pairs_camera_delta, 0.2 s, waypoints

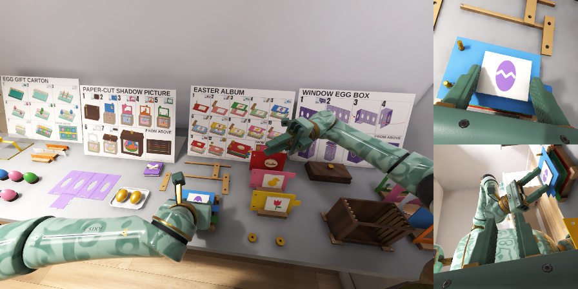R 152 10 473, -90 35 -25, 5 66 75, 24. L -61 174 484, 9 12 99, 99 8 -10, 65. Base. Head -22 39. Camera 508, 0 -78 -63

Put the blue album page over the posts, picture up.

R: position x=+1 y=+1 z=+0 rotation rx=+0.1 ry=+0.0 rz=+0.0 | L: position x=+0 y=+2 z=+1 rotation rx=+0.9 ry=+0.2 rz=+0.1 grip=-10 | base forward=+0 left=+0 turn_left=+0.0 | head pan=+0.8 tilt=-0.2
